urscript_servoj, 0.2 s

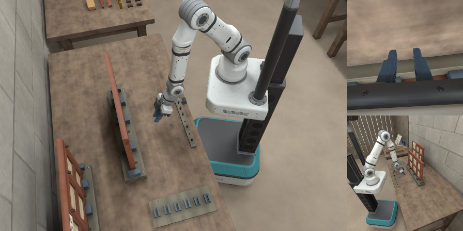R joints -41 34 138 15 -20 2, 405 278 70, 40 23 -89, -42 91 5, 24. Torso joints 551. Base. Camera 177 1111 1334, 9 -56 -82, -99 -16 0
servoj([-0.7234, 0.5983, 2.4125, 0.2631, -0.3508, 0.0341])
rq_move(199)
set_torso([0.551])
set_base([0.000, 0.000, 0.0000])

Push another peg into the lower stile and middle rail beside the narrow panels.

servoj([-0.6728, 0.5424, 2.4012, 0.2909, -0.0391, -0.0337])
